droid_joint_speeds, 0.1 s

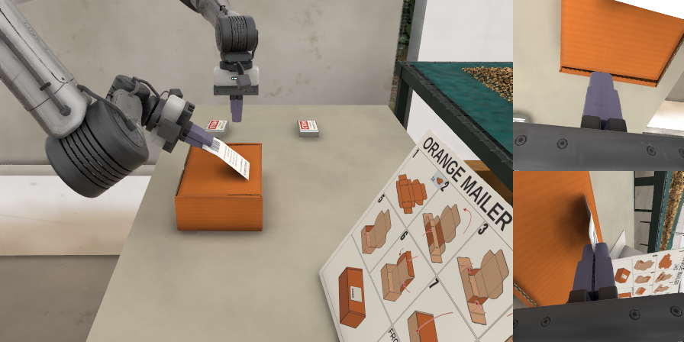R joints 37 6 -106 104 -26 -99 8, 325 84 145, 86 9 -50, 49 6 87, 0. L joints 42 50 -76 119 53 -79 -16, 371 202 160, 2 -8 -100, -99 -12 -1, 0. Torso joints 522. Base. Camera 527 -798 539, -10 88 -46, 99 11 1

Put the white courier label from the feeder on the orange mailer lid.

[-0.08, -0.04, -0.06, -0.14, -0.07, 0.05, 0.09, 1.00, 0.26, -0.56, -0.22, -0.18, -0.06, -0.35, 0.37, 1.00, -0.007, 0.000, 0.000, 0.00]
